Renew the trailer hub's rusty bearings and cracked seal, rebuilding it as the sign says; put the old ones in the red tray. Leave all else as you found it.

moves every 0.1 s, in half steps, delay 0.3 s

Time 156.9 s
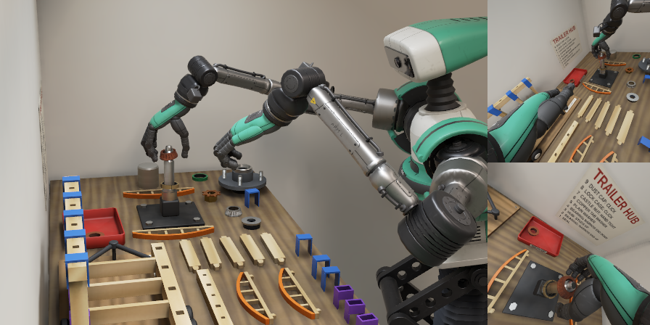C518 R455629663512599510401512497058t515510624i521582625m504584625r488583622l472585609e542598706 L505604577508597525595500469000t564404580i523420605m505416611r487422606l469431591e578608514

Rt500504500i500495500m500495500r500495500l500495500
Rt500504500i500496500m500495500r500495500l500495500
Ri500495500m500495500r500495500l500495500
Rt500504500i500501500m500495500r500495500l500495500
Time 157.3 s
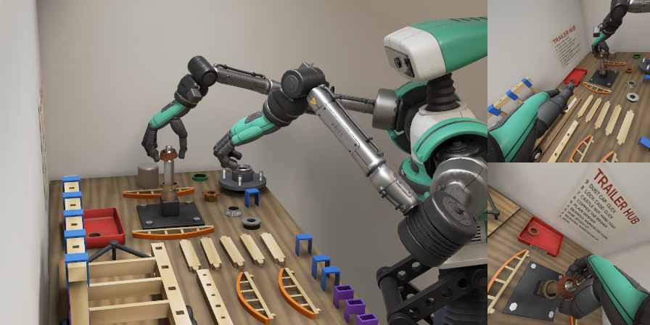C518 R455629663512599510401512497046t515518625i521577625m504580625r488582622l472584609e542598706 L505604576508597525595500469000t564404580i523420605m505416611r487422606l469431591e578608514

Rt500499500m500495500r500495500l500495500
Rm500495500r500495500l500495500
Rt500508498i500495499m500499499r500496500l500496500
Rt501515497i500491499m500497499
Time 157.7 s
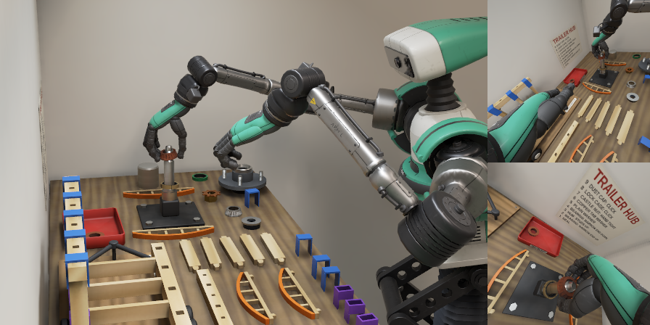C518 R455629663512599510401512497040t515520625i521576625m504574625r488574622l472576609e542598706 L505604576508597525595500469000t564404580i523420605m505416611r487422606l469431591e578608514

Rt501511498i500494499m500498499
Rt501511498i500494499m500496499
Rt501513498i500492499
Rt501514497m500495499
Rt501516497i499491499r500499500l500499500
